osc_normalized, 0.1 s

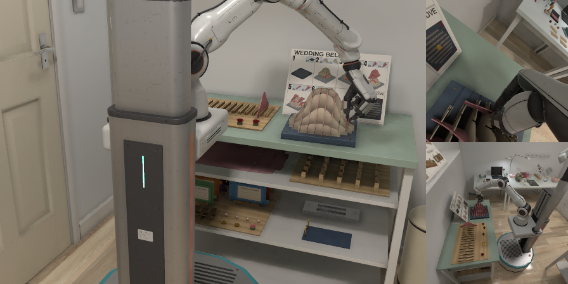R 542 -487 828, 0 34 -94, -9 -94 -34, 0, tips 21 56 176, 24 74 178, 9 64 89, -14 61 80, -31 59 73. Base. Camera -1278 -541 1372, 89 29 -35, 32 -95 2

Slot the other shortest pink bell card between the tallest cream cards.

[-0.002, 0.000, -0.002, 0.004, 0.004, 0.000, 1.00, 0.000, 0.000, 0.000, 0.000, 0.000, 0.000, 0.000, 0.000, 0.000, 0.000, 0.000, 0.000, 0.000, 0.000, 0.000, 0.000, 0.000, 0.000]
